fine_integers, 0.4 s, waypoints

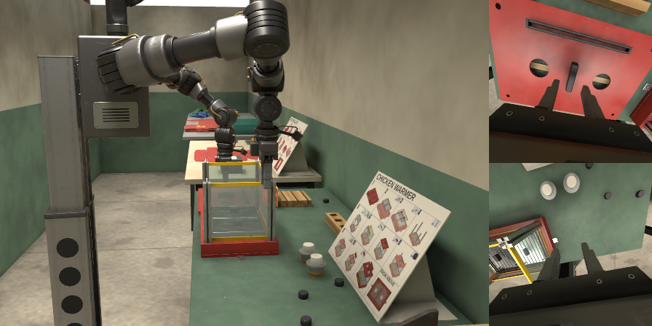R 444 -251 263, 0 0 -100, -11 -99 0, 41. L 449 463 89, 0 0 -100, -11 -99 0, 42. Base. Camera 130 -1442 566, 20 96 -20, 98 -21 0
44435,-25082,26342,-31347,1732,18,4149,44874,46342,8932,31351,-1736,13,4236,0,0,0

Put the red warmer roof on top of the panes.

44477,-25072,26332,-31339,1737,33,4149,44944,46082,3376,31350,-1737,44,4236,1,0,-1
